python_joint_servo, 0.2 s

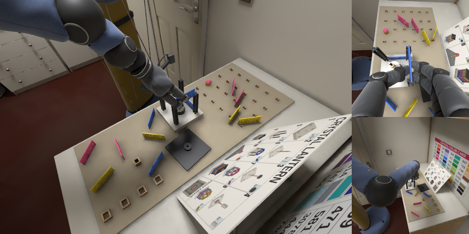R joints 77 73 -97 113 -44 1 151, 688 -355 1044, 26 46 -85, 90 -43 4, 0, tips 0 -10 176, 15 8 178, -15 11 178. Torso joints 928. Base. Camera 952 -676 1472, -41 45 -79, 80 60 -7
arm.servo_j([1.341, 1.266, -1.701, 1.975, -0.760, 0.018, 2.644])
arm.gripper.move(0.000)
arm.move_thumb(0.000, -0.010, 0.176)
arm.move_index(0.015, 0.008, 0.178)
arm.move_middle(-0.015, 0.011, 0.178)
torso.move(0.928)
base.move(0.000, 0.000, 0.000)

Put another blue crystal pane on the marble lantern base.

arm.servo_j([1.337, 1.263, -1.711, 1.969, -0.748, 0.014, 2.637])
arm.move_thumb(0.000, 0.012, 0.164)
arm.move_index(0.015, -0.012, 0.168)
arm.move_middle(-0.015, -0.006, 0.170)
